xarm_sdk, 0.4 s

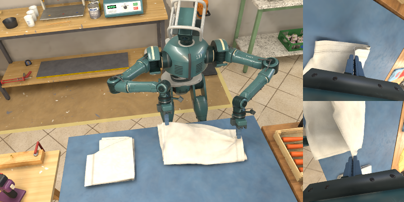R 482 -191 200, 40 0 -92, 91 11 39, 2. L 545 209 82, 41 0 -91, 91 -2 41, 3. Base. Camera 1367 -295 1289, -70 2 -72, 10 99 -6
right.set_servo_cartesian([482.0, -191.0, 199.7, 156.8, 2.6, 95.9])
right.set_gripper_position(18)
left.set_servo_cartesian([545.0, 209.2, 82.3, 155.9, -0.5, 88.7])
left.set_gripper_position(26)
base.move(0.0, 0.0, 0.0)

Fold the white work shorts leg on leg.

right.set_servo_cartesian([443.7, -194.2, 167.4, 154.2, 2.7, 95.8])
right.set_gripper_position(5)
left.set_servo_cartesian([520.5, 209.4, 76.3, 152.3, -0.9, 88.7])
left.set_gripper_position(34)
base.move(0.2, 0.0, 0.0)
